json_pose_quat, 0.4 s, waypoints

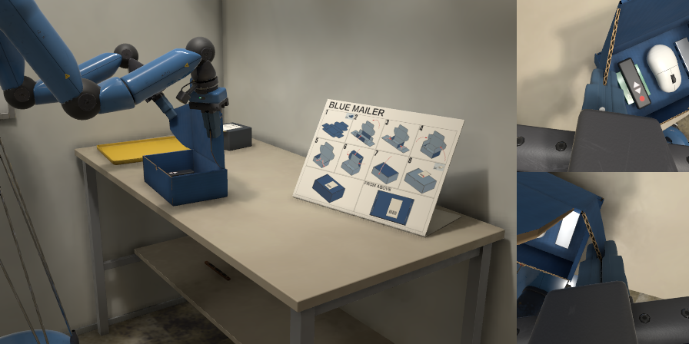R 605 -166 200, 18 10 -98, 58 -81 3, 6. L 584 128 198, 52 -29 -80, -52 -85 -3, 2. Base. Camera 15 -1647 574, 42 86 -29, 90 -44 0
{"right": {"position": [0.605, -0.166, 0.200], "rotation": [0.019, -0.947, -0.306, -0.100], "gripper": 0.006}, "left": {"position": [0.584, 0.128, 0.198], "rotation": [0.073, 0.913, -0.259, 0.306], "gripper": 0.002}, "base": [0.000, 0.000, 0.000]}

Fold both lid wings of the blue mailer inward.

{"right": {"position": [0.590, -0.148, 0.197], "rotation": [0.007, -0.984, -0.118, -0.133], "gripper": 0.000}, "left": {"position": [0.569, 0.103, 0.194], "rotation": [0.021, 0.936, -0.080, 0.343], "gripper": 0.000}}
